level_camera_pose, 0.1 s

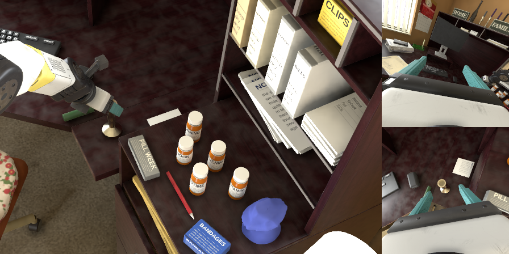R -122 1237 958, 25 86 44, 87 0 -50, 80. L -725 1018 812, 41 8 91, 90 -22 -38, 110. Camera 2148, 7 81 59, 100 -8 0
R469809490525586544587500450080 L319754453541508591590478462110

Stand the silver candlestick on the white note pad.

R468813495526586544587500450080 L319755453541508591590478462110
